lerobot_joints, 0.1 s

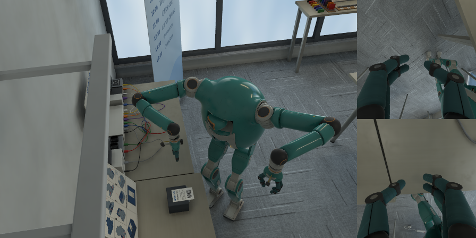R joints 83 66 -70 131 81 -86 -140, 347 -170 832, -5 -2 -100, -71 -70 5, 36, tips 0 -32 146, 12 21 147, -12 21 147. L joints 83 115 -61 122 -69 82 -60, 361 404 986, 1 -5 -100, 1 -100 5, 30, tips 0 24 145, 12 -23 146, -12 -23 146. Torso joints 433. Base. Camera 1308 632 2312, -57 -45 -69, -59 81 -5
{"right_j1.pos": 82.6, "right_j2.pos": 65.7, "right_j3.pos": -70.3, "right_j4.pos": 131.4, "right_j5.pos": 81.1, "right_j6.pos": -86.0, "right_j7.pos": -140.5, "right_grip.pos": 29, "right_thumb_x.pos": 0.0, "right_thumb_y.pos": -32.0, "right_thumb_z.pos": 145.8, "right_index_x.pos": 11.5, "right_index_y.pos": 21.2, "right_index_z.pos": 146.8, "right_middle_x.pos": -11.5, "right_middle_y.pos": 21.0, "right_middle_z.pos": 146.8, "left_j1.pos": 83.5, "left_j2.pos": 114.6, "left_j3.pos": -60.8, "left_j4.pos": 121.7, "left_j5.pos": -68.8, "left_j6.pos": 81.8, "left_j7.pos": -59.7, "left_grip.pos": 24, "left_thumb_x.pos": 0.0, "left_thumb_y.pos": 24.3, "left_thumb_z.pos": 145.4, "left_index_x.pos": 11.5, "left_index_y.pos": -22.9, "left_index_z.pos": 146.5, "left_middle_x.pos": -11.5, "left_middle_y.pos": -22.9, "left_middle_z.pos": 146.4, "t1.pos": 432.9, "forward.pos": 0.0, "left.pos": 0.0, "turn_left.pos": 0.0}

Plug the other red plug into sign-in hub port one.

{"right_j1.pos": 83.1, "right_j2.pos": 64.1, "right_j3.pos": -71.1, "right_j4.pos": 132.6, "right_j5.pos": 80.7, "right_j6.pos": -86.6, "right_j7.pos": -146.6, "right_grip.pos": 21, "right_thumb_x.pos": 0.0, "right_thumb_y.pos": -23.0, "right_thumb_z.pos": 145.8, "right_index_x.pos": 11.5, "right_index_y.pos": 20.2, "right_index_z.pos": 146.8, "right_middle_x.pos": -11.5, "right_middle_y.pos": 20.0, "right_middle_z.pos": 146.8, "left_j1.pos": 83.5, "left_j2.pos": 114.6, "left_j3.pos": -60.8, "left_j4.pos": 121.7, "left_j5.pos": -68.8, "left_j6.pos": 81.8, "left_j7.pos": -59.7, "left_grip.pos": 24, "left_thumb_x.pos": 0.0, "left_thumb_y.pos": 24.1, "left_thumb_z.pos": 145.3, "left_index_x.pos": 11.5, "left_index_y.pos": -22.9, "left_index_z.pos": 146.4, "left_middle_x.pos": -11.5, "left_middle_y.pos": -23.6, "left_middle_z.pos": 146.2, "t1.pos": 432.9, "forward.pos": 0.0, "left.pos": 0.0, "turn_left.pos": 0.0}
